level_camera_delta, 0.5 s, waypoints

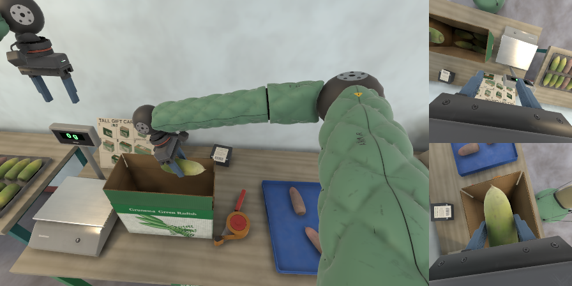R -102 528 447, 41 91 -8, -9 -5 -99, 55. L -446 298 510, -1 100 -7, -100 0 5, 70. Base. Camera 915, 2 68 74, 100 -2 0

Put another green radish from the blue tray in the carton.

R485647504499496501498 L501500499 B500500500
